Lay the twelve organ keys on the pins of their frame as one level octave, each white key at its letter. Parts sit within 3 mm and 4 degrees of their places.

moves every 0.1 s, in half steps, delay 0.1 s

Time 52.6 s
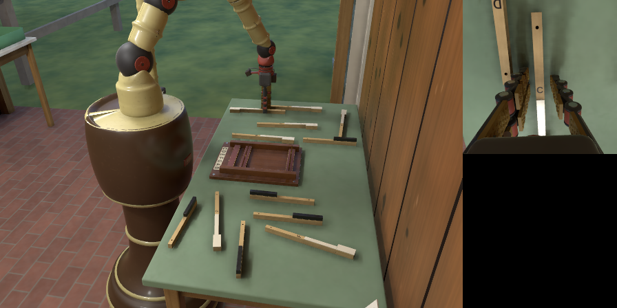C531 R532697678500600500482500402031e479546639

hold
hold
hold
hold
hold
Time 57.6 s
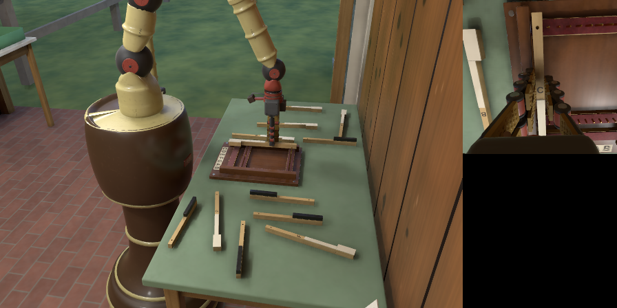C531 R531689584500600500480500402012e477530585

R498508499
R498504499
R498500501
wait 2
R498498499500500500510
R498498499500500500504
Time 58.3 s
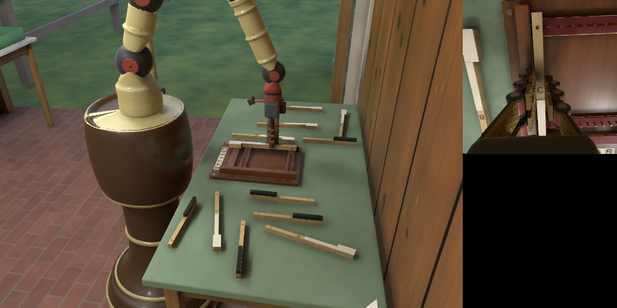C531 R531690584500600500480500402012e479531586

hold
hold
hold
hold
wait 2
R498490499
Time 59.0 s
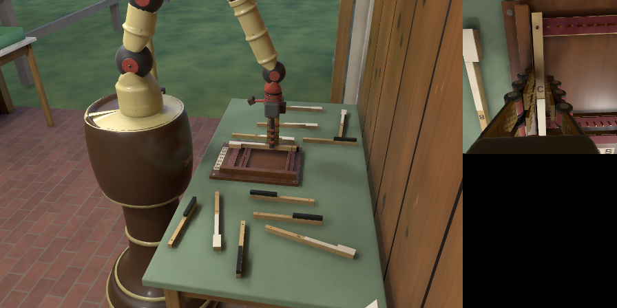C531 R531690584500600500480500402016e479531585

R498478501500500500515
R499456502500498500500
R500440506500494500500
R502448520500480500500
R505468538500464500500
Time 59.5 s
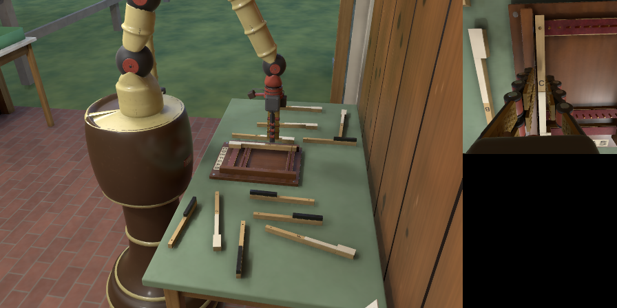C531 R532683585500600500482500402016e474526586

R514484561500448500500
R518492574501436502500
R518498580501428502500
R518498580502426499500
R514498581502426499500
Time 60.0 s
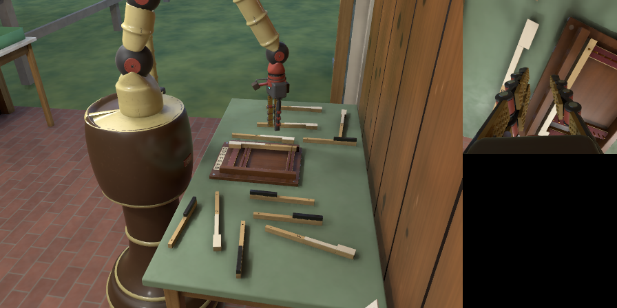C531 R536679601500600499531499405031e474526595

R516496583502426499500
R516496583502426499500
R518496582502426499500
R518498582502426499500
R518498582502426499500
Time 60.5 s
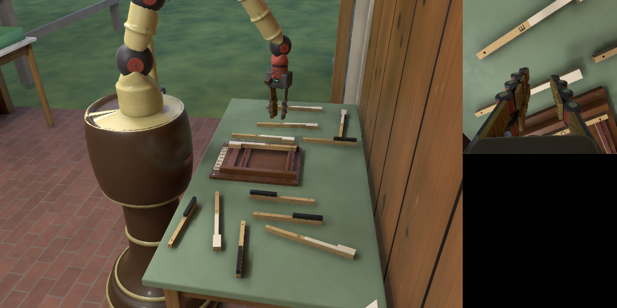C531 R541679624500600499585500447031e476529606

R516496581502426499500
R516496581502426499500
R516496581502426499500
R518498582502424499500
R518496582502424499500
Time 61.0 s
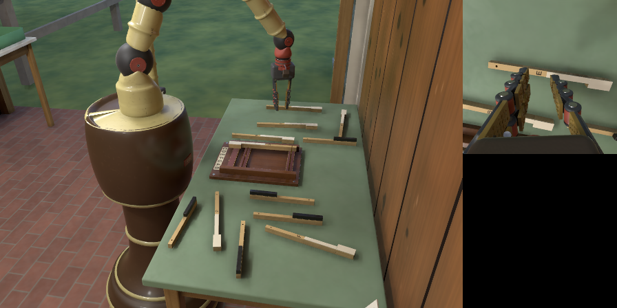C531 R547679646500600500599500515031e480534617

R516496583502426499500
R516496581500426500500
R516496583500426500500
R518496582502428499500
R517500576502430499500
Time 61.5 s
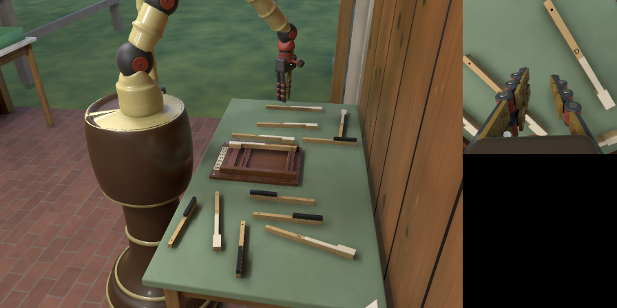C531 R553679669499600499566501575031e483542629

R513510563502440499500
R509522550502454499500
R504536528502474499500
R500546513502488499500
R496538501
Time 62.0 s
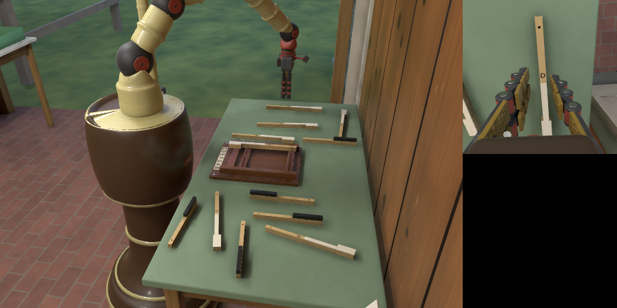C531 R557684685499600499523501597031e487551638

R498520499
R498504499
R498498499501500498500
hold
hold
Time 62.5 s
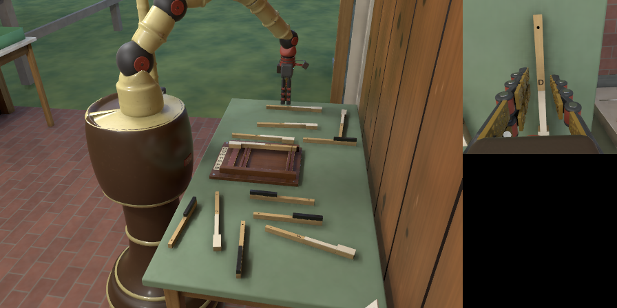C531 R557690685500600500521500598031e488555639

R496510499
R496522499
R496528499
R498526501
R496518499
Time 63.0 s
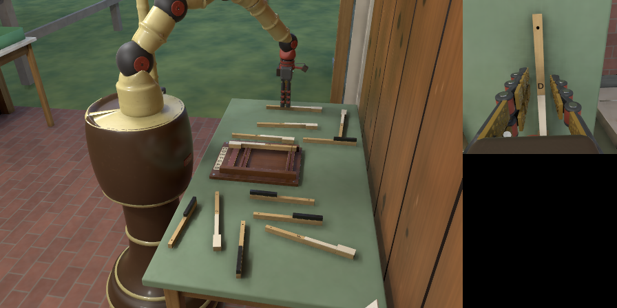C531 R556694685500600500521500598031e489558640

R496508499
R498502499
hold
hold
R498496499500500500469
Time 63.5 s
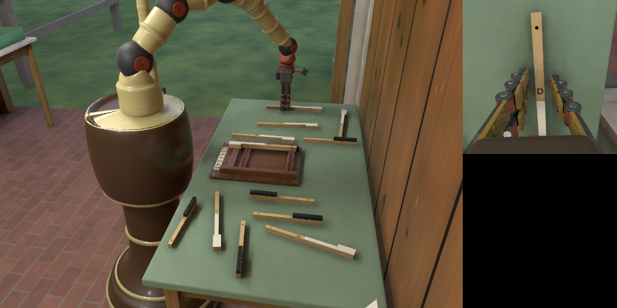C531 R556698685500600500521500598031e490560641

hold
hold
hold
hold
hold
hold
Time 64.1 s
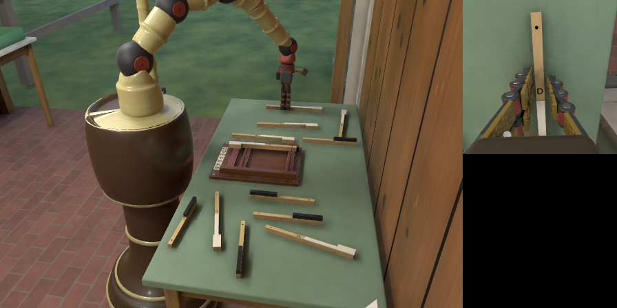C531 R556698685500600500521500598016e490560641

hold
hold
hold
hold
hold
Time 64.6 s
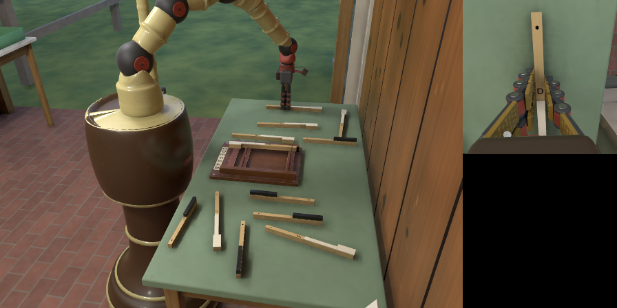C531 R556698685500600500521500598012e490560641

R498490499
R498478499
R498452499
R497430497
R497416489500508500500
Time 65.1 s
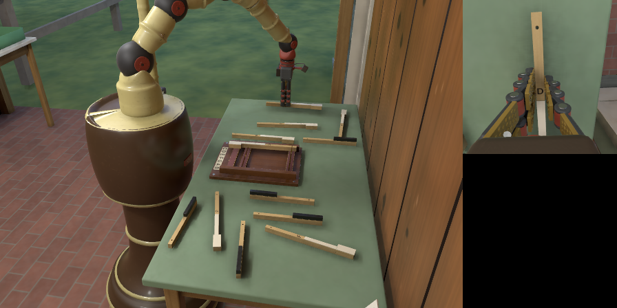C531 R556692685500600500521500598013e489557640

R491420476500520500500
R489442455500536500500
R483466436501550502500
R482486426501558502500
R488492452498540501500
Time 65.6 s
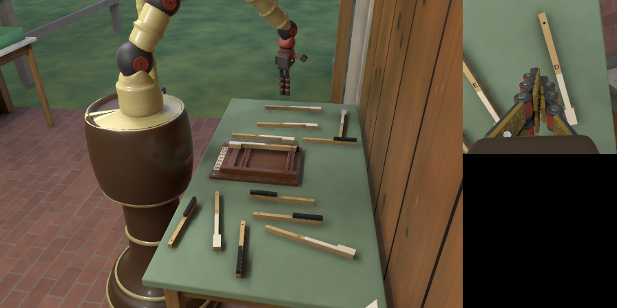C531 R554677674500600501550499587000e483543632

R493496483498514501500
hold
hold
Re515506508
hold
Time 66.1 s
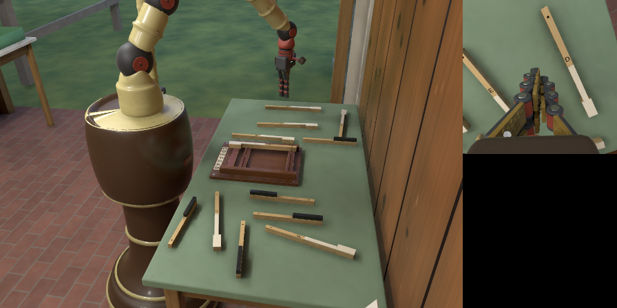C531 R553677671500600500560500580000e482541630

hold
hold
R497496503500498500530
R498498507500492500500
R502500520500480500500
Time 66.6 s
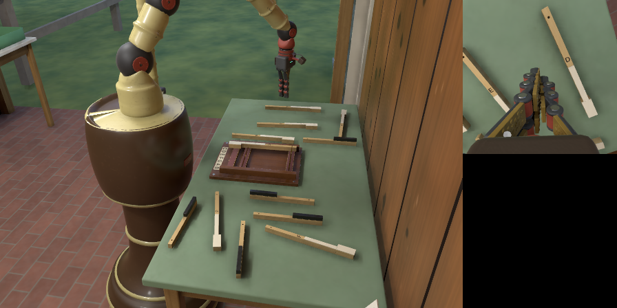C531 R553677671500600500559500581000e483541630

R503500532500470500500
R505504544500462500500
R506508548500456500500
R504520543501462498500
R502532529501472498500
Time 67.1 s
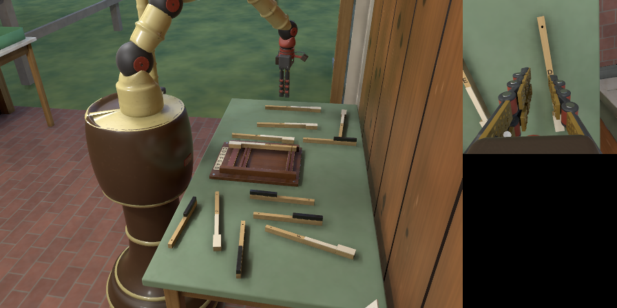C531 R555680681499600499530501595030e484546635

R500540515502484499500
R499540504502492499500
R498528501
R496514499
hold
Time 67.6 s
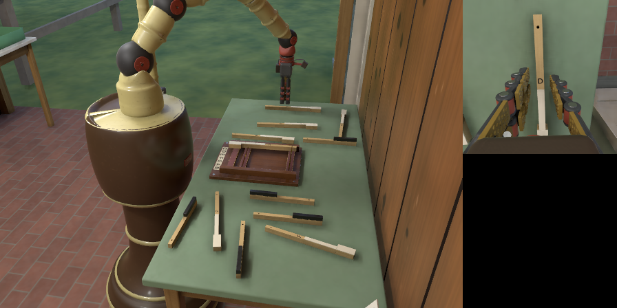C531 R556690685500600500519500598030e487553639

hold
hold
hold
R498510499
R496524499
R496530499498500501500
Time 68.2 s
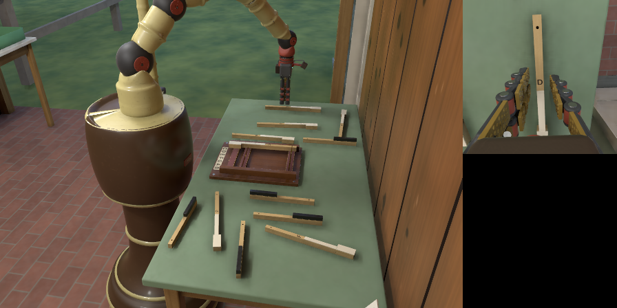C531 R555691685500600500520500598030e488554639

R498526499
R498518499
R498508499
R498500499
hold
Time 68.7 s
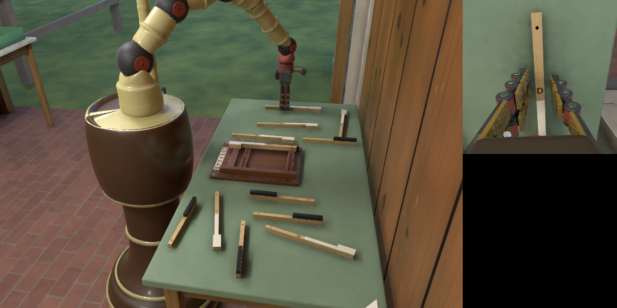C531 R555698685500600499520501598030e490559641

R498498499502500499470
hold
hold
hold
hold
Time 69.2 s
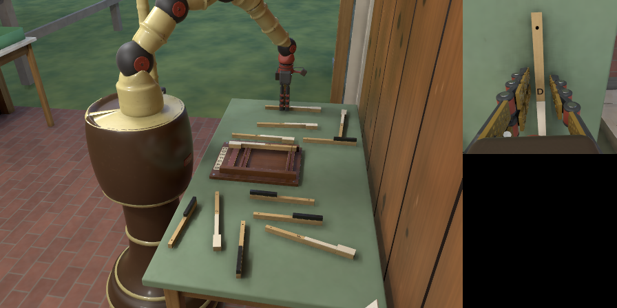C531 R555698685500600500520500598027e490559641

hold
hold
hold
hold
hold
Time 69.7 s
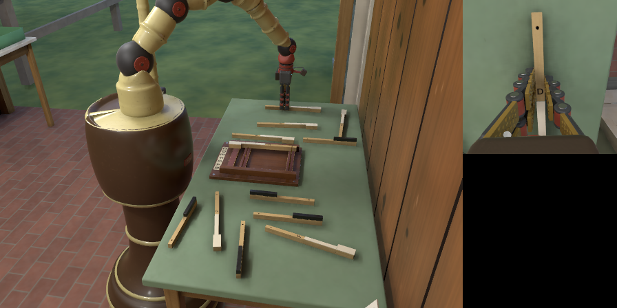C531 R555698685500600500520500598012e490559641

hold
hold
R498488499
R498478499
R498452499
R497430497500502500500
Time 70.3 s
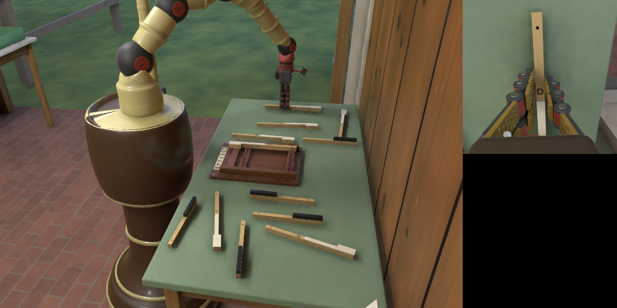C531 R555697685500600500520500598012e489558640

R495416489500510500500
R491422476498520501500
R489442455498536501500
R485466436498552501500
R483486422500562500500
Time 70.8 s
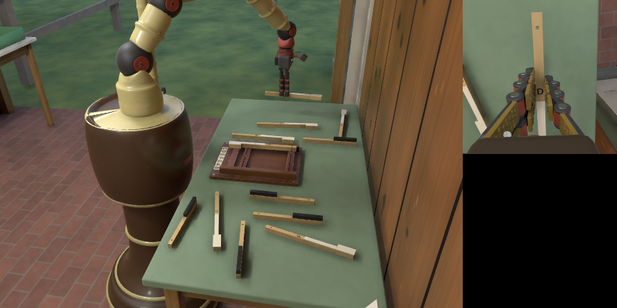C531 R554679680500600500535500594012e483545635

R481492416500568500500
R478496413501572502500
R476496413498572501500
R476496413498572501500
R478496413498572501500
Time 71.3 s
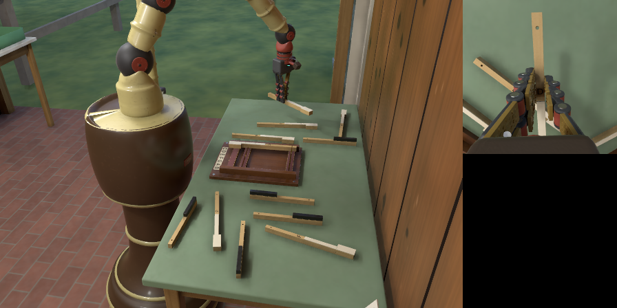C531 R549677658500600501584500555012e480536623

R480496412498572501500
R480496412498572501500
R478494413500572500500
R476496413500572500500
R478496413498570501500
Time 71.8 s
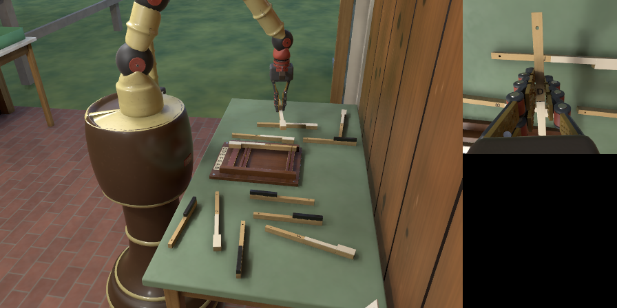C531 R543677634500600501599500490012e477530611

R480496412498570501500
R478496413498572501500
R478498413498572501500
R478496413498572501500
R478496413498572501500
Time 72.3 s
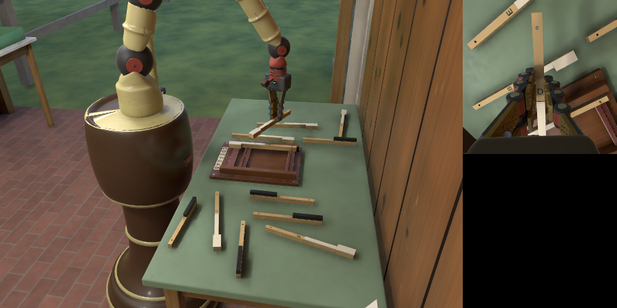C531 R538677611500600501571501430012e474526599

R478496413498572501500
R479496415498570501500
R479496416498570501500
R480496420498566501500
R482502434498552501500
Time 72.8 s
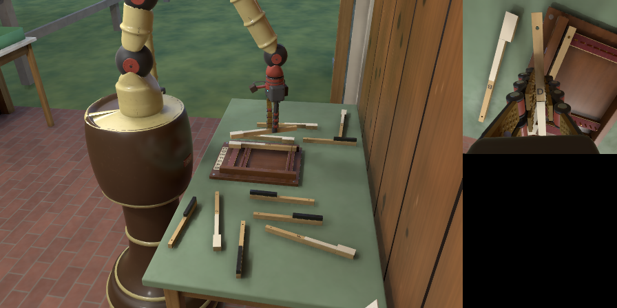C531 R532677588500600501512501401012e471524587

R488510453498538501500
R494524475498522501500
R497536490
R497532497500502500500
R498518499
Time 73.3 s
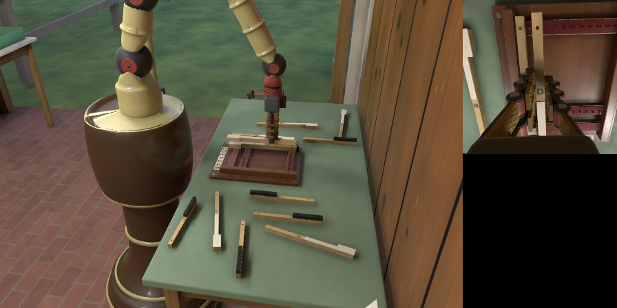C531 R530683577499600500481500402012e473526582

R496504499
hold
hold
hold
R499498498
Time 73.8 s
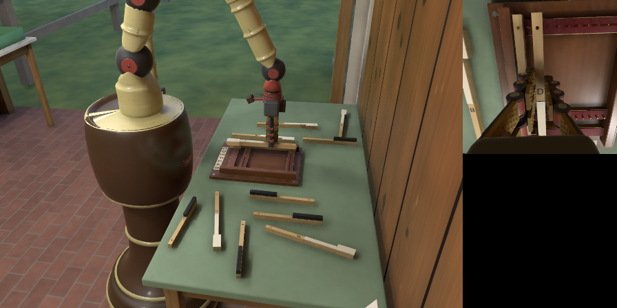C531 R530686577499600500480500402012e475528582

hold
R499500498
R498502499
R498504499
R498504499
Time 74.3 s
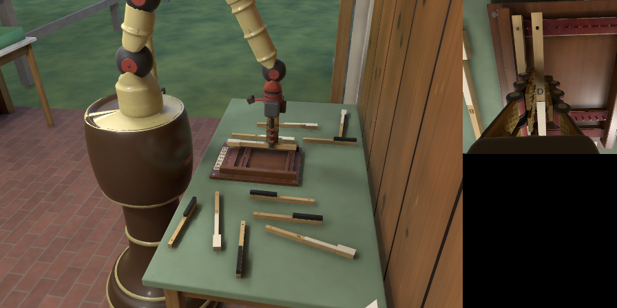C531 R530686577499600500480500402012e475528581

R498504499
R498504499
R498504501500502500500
R496502501
R496502501
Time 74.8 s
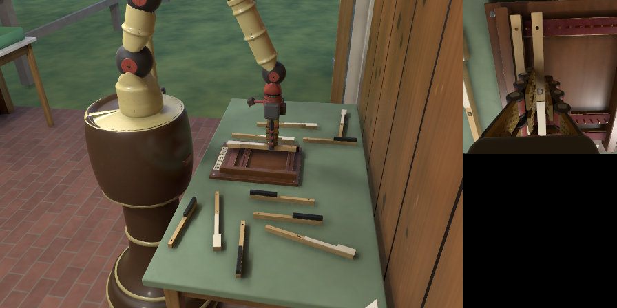C531 R530688577499600500480500402012e477530581

R498502499
R498504499
R498506499
R498506499
R498506499
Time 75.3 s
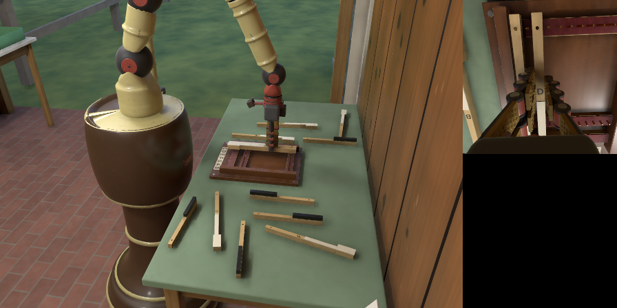C531 R530690577499600500480500402012e478531581

R498504499
R498502499
R498500499
hold
hold
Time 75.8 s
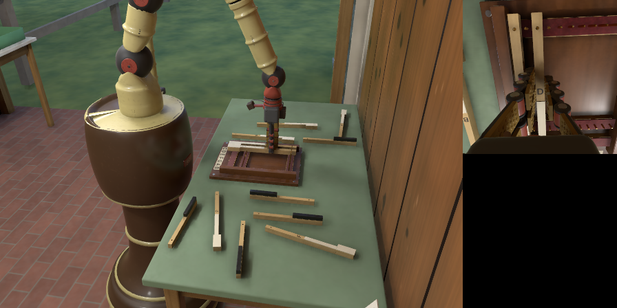C531 R530692577500600500480500402012e479532581

R498498501500500500510
R498498501500500500504
hold
R498498499
hold
hold
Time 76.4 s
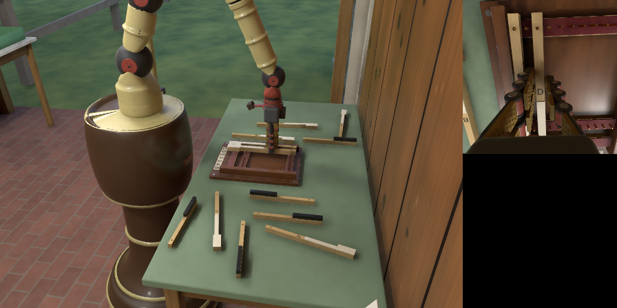C531 R530692577500600500480500402016e479532581

hold
hold
R498490501
R498478501500500500515
R498456501
R499440502500496500500
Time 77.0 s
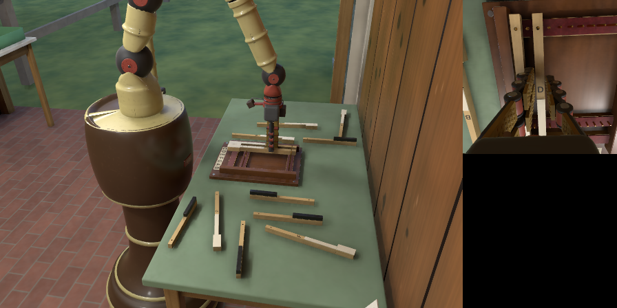C531 R530689577500600500480500402016e478531582

R499442511500484500500
R501456518500470500500
R505476532500452500500
R508492541501438502500
R507498546501432502500
